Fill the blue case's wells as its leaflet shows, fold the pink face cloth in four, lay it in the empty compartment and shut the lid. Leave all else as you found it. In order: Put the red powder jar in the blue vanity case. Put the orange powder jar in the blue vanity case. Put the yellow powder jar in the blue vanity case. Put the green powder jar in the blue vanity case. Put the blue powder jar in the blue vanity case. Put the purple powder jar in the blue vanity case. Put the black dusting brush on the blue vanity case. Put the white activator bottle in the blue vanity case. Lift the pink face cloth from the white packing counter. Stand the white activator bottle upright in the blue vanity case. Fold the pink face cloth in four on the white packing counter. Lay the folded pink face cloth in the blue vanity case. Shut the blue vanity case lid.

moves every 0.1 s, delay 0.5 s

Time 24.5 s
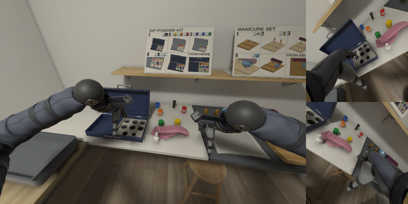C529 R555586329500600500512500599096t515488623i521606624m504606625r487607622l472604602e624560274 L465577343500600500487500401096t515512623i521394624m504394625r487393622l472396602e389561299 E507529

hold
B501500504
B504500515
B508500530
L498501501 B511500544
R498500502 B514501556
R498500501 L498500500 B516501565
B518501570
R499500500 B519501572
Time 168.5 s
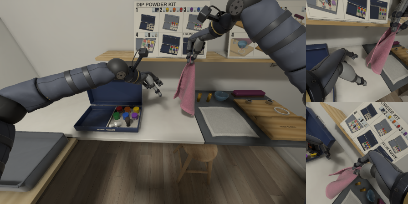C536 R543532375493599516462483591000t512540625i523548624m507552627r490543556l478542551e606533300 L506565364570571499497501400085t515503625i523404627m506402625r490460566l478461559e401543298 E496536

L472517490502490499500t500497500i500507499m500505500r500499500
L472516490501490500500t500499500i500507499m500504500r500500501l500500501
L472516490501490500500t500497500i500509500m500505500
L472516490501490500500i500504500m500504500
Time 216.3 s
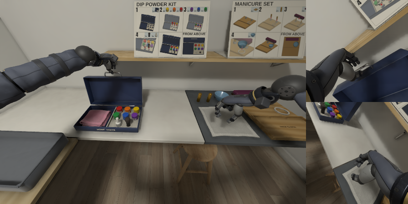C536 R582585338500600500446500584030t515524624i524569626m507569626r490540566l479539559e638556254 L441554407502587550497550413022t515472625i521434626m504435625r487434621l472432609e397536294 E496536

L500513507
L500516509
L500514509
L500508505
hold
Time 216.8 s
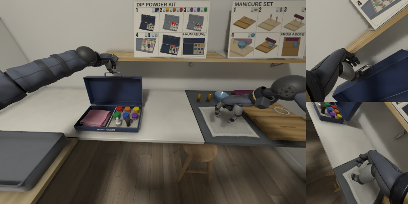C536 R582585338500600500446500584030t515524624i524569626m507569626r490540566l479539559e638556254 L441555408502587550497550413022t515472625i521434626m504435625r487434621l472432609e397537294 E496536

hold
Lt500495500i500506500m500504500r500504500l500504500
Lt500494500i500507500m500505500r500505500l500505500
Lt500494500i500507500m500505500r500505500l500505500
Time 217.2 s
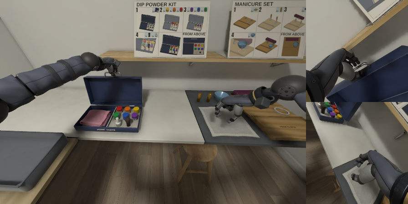C536 R582585338500600500446500584030t515524624i524569626m507569626r490540566l479539559e638556254 L441561411502587550497550413022t515472625i521434626m504435625r487434621l472432609e399539296 E496536

Lt500495500i500507500m500505500r500505500l500505500
Lt500495500i500507500m500505500r500505500l500505500
Lt500495500i500507499m500505500r500505500l500506500
Lt500495500i500504499m500505500r500505500l501506500
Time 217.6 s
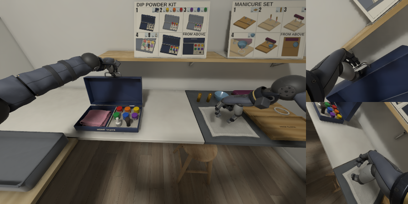C536 R582585338500600500446500584030t515524624i524569626m507569626r490540566l479539559e638556254 L441561411502587550497550413015t515468625i521439626m504438625r487437621l472436609e399540296 E496536

Lt500500499m500506500r501500500l501505500
Lt501494498i500505498m500501499r501501500l500506500
Lt501487495i499509497m500501498r500502499
Lt502481493i499511496m500502498
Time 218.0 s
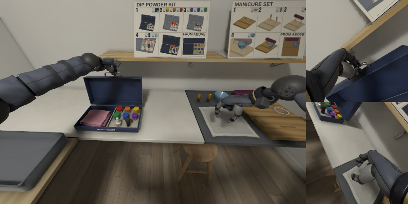C536 R582585338500600500446500584030t515524624i524569626m507569626r490540566l479539559e638556254 L441561411502587550497550413003t515463625i521446626m504444626r487443622l472442609e399540296 E496536

Lt502481493m500503498r500503499l501502499
L499500498
L499498489501500500500
L499496478
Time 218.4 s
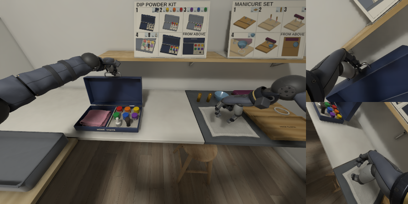C536 R582585338500600500446500584030t515524624i524569626m507569626r490540566l479539559e638556254 L441561411502587550497550413000t515462625i521447626m504446625r488444622l472449610e399540296 E496536

L498496466502500499500
L498497457502500499500e471500475
L498501453502500499500e471499472
L498506453502500499500
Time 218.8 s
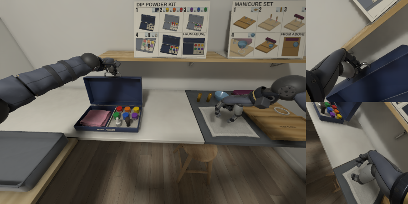C536 R582585338500600500446500584030t515524624i524569626m507569626r490540566l479539559e638556254 L441561410501587550497550413000t515461624i521448626m504447625r487445622l472449610e399540296 E496536

L498510453502500499500
L498514454
L498518456501500498500
L498522458502500498500e481511473
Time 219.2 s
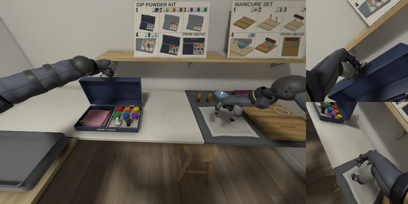C536 R582585338500600500446500584030t515524624i524569626m507569626r490540566l479539559e638556254 L441559392501584554496554416000t515461624i521448626m504447624r487445622l472449609e386539285 E496536

L498526460502500499500t501483493m501501500e484513475
L498529463502500499500e485516476
L498533466502500499500
L499536468
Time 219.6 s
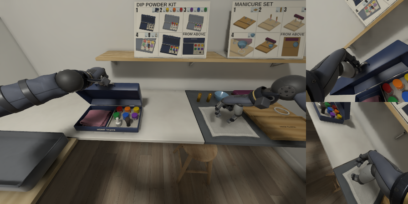C536 R582585338500600500446500584030t515524624i524569626m507569626r490540566l479539559e638556254 L440564373501583556497556418000t515461624i521449626m504447624r487446621l472449609e376544273 E496536

L499538472501500499500
L499538477502500499500
L499536481502500499500m500501499
L499532486
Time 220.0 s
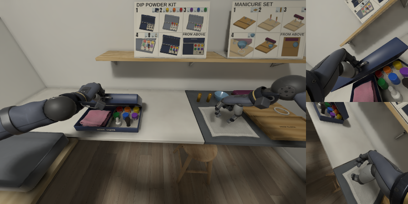C536 R582585338500600500446500584030t515524624i524569626m507569626r490540566l479539559e638556254 L439576356502580560497560420000t515460624i521449625m505448624r487446621l472449609e370551263 E496536

L499526490501501499500t501484494i499508497e499508495
L500521492
L500516494
L500514496500500499500
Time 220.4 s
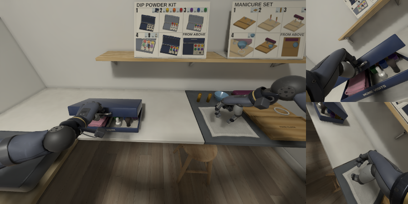C536 R582585338500600500446500584030t515524624i524569626m507569626r490540566l479539559e638556254 L439592346501578562497562422000t515460624i521449625m505448624r488447621l472449609e367559257 E496536

L500511497
L500508497
L500504498500500499500
hold
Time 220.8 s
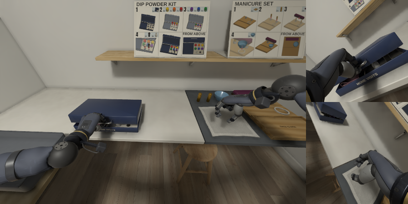C536 R582585338500600500446500584030t515524624i524569626m507569626r490540566l479539559e638556254 L439602342501577563497563423000t515460624i521449625m505449623r488447621l472450609e367562256 E496536

hold
Lt500488496i499506498l500501500
Lt500496499i500502499
Lt500501500i500499500m500499500r500499500l500499500
